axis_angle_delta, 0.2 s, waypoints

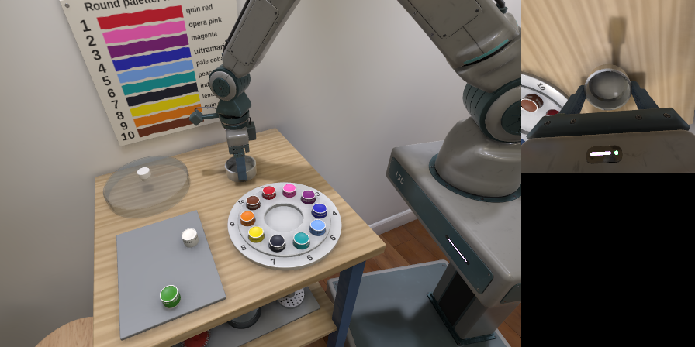R 517 -218 847, 0 0 -100, 0 -100 0, 79. Base. Camera 531 412 1317, -8 -78 -63, -99 15 -6

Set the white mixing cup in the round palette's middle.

position: 0.0 0.1 2.4; rotation: -0.01 -0.13 0.99 0.5; gripper: 7.1
base: -0.1 0.0 0.0
